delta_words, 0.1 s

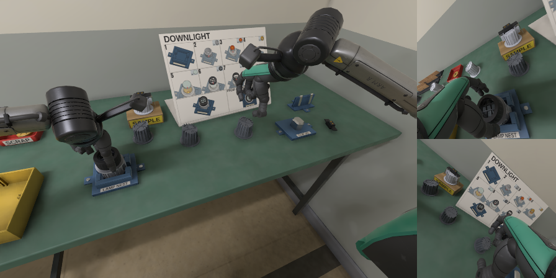R 113 264 403, 0 100 3, -37 -3 93, 37, tips 15 11 112, 15 82 112, 6 44 74, -10 40 66, -21 39 59. L -237 362 309, 1 100 1, 62 0 -78, 71, tips 15 -4 124, 24 -90 125, 6 -90 125, -10 -40 66, -22 -40 59. Base. Camera 1285, 3 69 73, 100 -5 0

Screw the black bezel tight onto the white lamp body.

R right 0 open 1t500500500i500500501m500500500r500500500l500500500 L right 0 tipnear 1 ccw 30 close 1t500500500i500500500m500500500r500500500l500500499 B500500500
